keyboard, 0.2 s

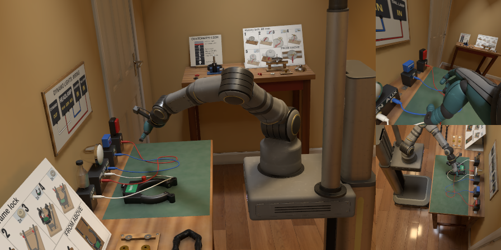R -215 575 1430, -57 82 7, 13 1 99, 35, tips 13 7 93, 13 72 94, 6 37 62. Base. Camera 738, -3 35 94, 100 8 0

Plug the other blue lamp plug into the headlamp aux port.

> d1 r1
